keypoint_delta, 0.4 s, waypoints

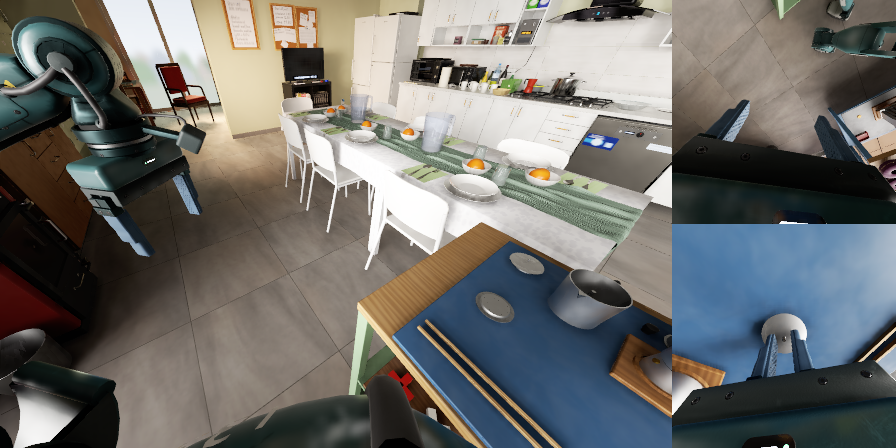R 757 449 -319, 0 100 1, -26 0 -97, 20. L -258 220 273, 0 100 0, -20 0 -98, 92. Base. Head 11 39. Camera 1311, 0 62 78, 100 0 0

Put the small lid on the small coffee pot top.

R500500500495500481506499520 B500500500
